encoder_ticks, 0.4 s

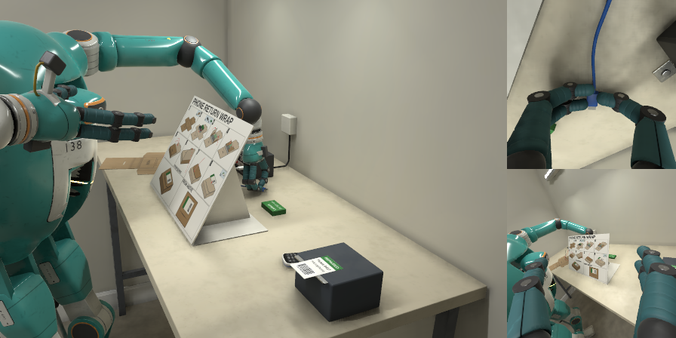R joints 22 42 39 109 -57 94 -112, 364 -309 360, 26 96 -9, 92 -28 -27, 126, tips 0 -75 146, 12 74 147, -12 74 147. L joints 82 64 -96 88 88 -53 -67, 519 298 6, 14 -3 -99, 35 94 2, 6, tips 0 15 130, 12 -4 131, -12 -12 130. Torso joints 481. Base. Camera 681 -941 497, -14 94 -32, 99 15 1
2301,2527,2497,3285,1403,3120,773,126,0,-75,146,12,74,147,-12,74,147,2986,2774,952,3054,3045,1443,1287,6,0,15,130,12,-4,131,-12,-12,130,481,0,0,2048

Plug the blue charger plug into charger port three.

2300,2526,2496,3286,1402,3119,773,126,0,-75,146,12,74,147,-12,74,147,3033,2830,945,3119,3066,1406,1358,0,0,8,126,12,2,127,-12,-6,127,482,0,0,2048
